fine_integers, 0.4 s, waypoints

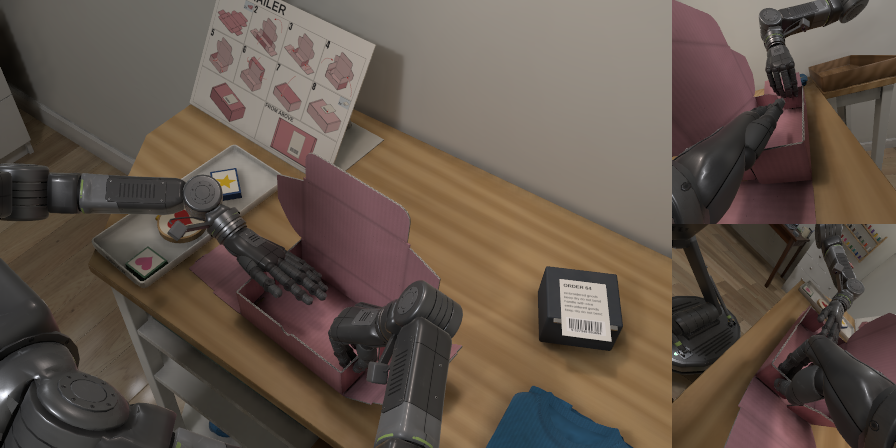R 419 -224 57, 0 1 -100, -19 98 1, 0, tips 15 39 123, 21 52 126, 4 50 124, -13 47 121, -27 49 109. L 423 -24 21, -27 -47 -84, -35 86 -37, 29, tips 56 -104 75, 26 -141 100, 4 -154 102, -18 -144 98, -40 -123 85. Base. Camera -38 -626 1047, 49 46 -74, 68 -73 -1
41938,-22439,5696,3004,-31239,-95,0,1541,3889,12348,2144,5154,12586,380,4984,12407,-1283,4678,12117,-2720,4865,10936,42300,-2359,2086,4043,-26875,6275,2868,5564,-10363,7454,2618,-14071,10050,429,-15390,10156,-1788,-14444,9784,-3966,-12341,8478,0,0,0

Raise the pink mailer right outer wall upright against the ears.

41896,-22571,5255,3034,-31270,-37,0,1532,6827,10857,1903,2977,11484,479,4395,12083,-1161,4306,11952,-2711,4861,10936,42859,-2355,896,3818,-27840,6664,2916,5565,-10333,7496,2643,-14337,9676,430,-15374,10136,-1796,-14447,9778,-3933,-12400,8382,15,-7,0
